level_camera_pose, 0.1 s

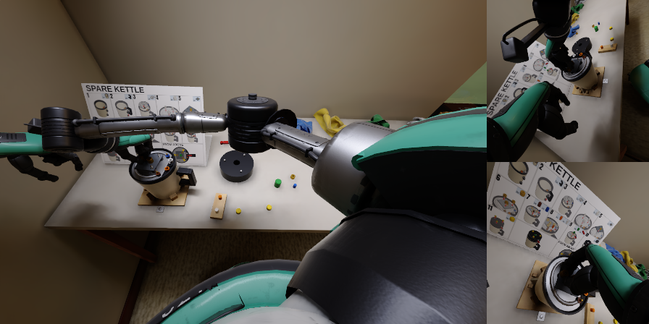R -297 398 332, 0 100 0, 21 0 98, 6, tips 10 37 123, 23 59 125, 6 57 124, -10 43 56, -22 42 51. L -447 369 256, -1 100 0, -75 0 -66, 22, tips 15 -21 124, 15 -73 125, 6 -43 74, -10 -40 66, -21 -39 60. Base. Head -32 48. Camera 567, 2 77 63, 100 -3 0
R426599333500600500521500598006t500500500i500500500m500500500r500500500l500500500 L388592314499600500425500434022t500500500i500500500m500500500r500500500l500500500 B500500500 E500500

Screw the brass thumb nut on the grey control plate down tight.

R426599333500600500527500596000t516530485i497482492m499487493r500500501 Li500501500r500500499l500499499
